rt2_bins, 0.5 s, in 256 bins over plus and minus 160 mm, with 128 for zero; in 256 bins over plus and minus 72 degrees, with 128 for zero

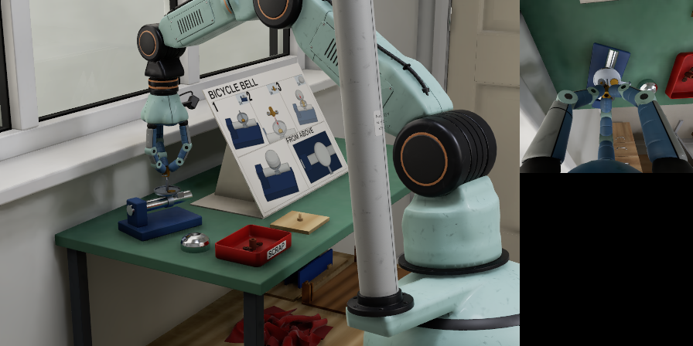R 600 99 133, 0 0 -100, -97 23 0, 8, tips 0 -12 146, 11 6 146, -11 6 146. Camera -856 997 612, 76 -59 -28, -62 -79 -1

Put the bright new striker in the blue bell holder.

0 128 128 122 128 128 105 255 128 128 128 128 128 128 128 128 128
